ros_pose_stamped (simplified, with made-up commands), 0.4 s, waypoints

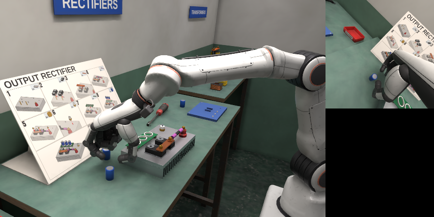R 582 419 50, 0 0 -100, 96 29 0, 20, tips 24 37 154, 24 96 156, 9 62 105, -14 57 94, -30 55 85. Base. Camera 155 950 476, 43 -83 -36, -88 -48 6
pose: {position: {x: 0.5823, y: 0.4193, z: 0.0501}, orientation: {x: 0.595, y: 0.804, z: -0.001, w: 0.001}}
gripper: {position: 0.0202}
thumb: {thumb_x: 0.0240, thumb_y: 0.0370, thumb_z: 0.1542}
index: {index_x: 0.0239, index_y: 0.0956, index_z: 0.1564}
middle: {middle_x: 0.0087, middle_y: 0.0615, middle_z: 0.1053}
ring: {ring_x: -0.0140, ring_y: 0.0572, ring_z: 0.0938}
little: {little_x: -0.0303, little_y: 0.0553, little_z: 0.0846}
base: {forward: 0.0000, left: 0.0000, turn_left: 0.000}

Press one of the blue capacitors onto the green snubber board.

pose: {position: {x: 0.5816, y: 0.4311, z: 0.0295}, orientation: {x: 0.595, y: 0.804, z: -0.001, w: 0.001}}
gripper: {position: 0.0208}
thumb: {thumb_x: 0.0239, thumb_y: 0.0371, thumb_z: 0.1541}
index: {index_x: 0.0237, index_y: 0.0954, index_z: 0.1563}
middle: {middle_x: 0.0091, middle_y: 0.0618, middle_z: 0.1051}
ring: {ring_x: -0.0141, ring_y: 0.0573, ring_z: 0.0938}
little: {little_x: -0.0300, little_y: 0.0553, little_z: 0.0841}
base: {forward: -0.0001, left: -0.0002, turn_left: -0.001}
